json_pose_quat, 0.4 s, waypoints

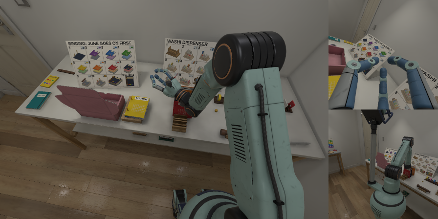R 565 249 253, 67 73 14, 73 -68 -1, 24, tips 0 -20 147, 17 10 147, -18 10 147. Base. Head 0 56. Camera 43 209 726, 56 0 -83, -1 -100 0
{"arm": {"position": [0.565, 0.249, 0.253], "rotation": [0.305, -0.604, -0.259, -0.689], "gripper": 0.024, "thumb": [0.000, -0.020, 0.147], "index": [0.017, 0.010, 0.147], "middle": [-0.018, 0.010, 0.147]}, "base": [0.000, 0.000, 0.000], "head": [-0.007, 0.980]}

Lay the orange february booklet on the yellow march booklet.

{"arm": {"position": [0.602, 0.162, 0.284], "rotation": [0.234, -0.488, -0.427, -0.724], "index": [0.017, 0.009, 0.147], "middle": [-0.017, 0.010, 0.147]}, "head": [-0.006, 0.979]}
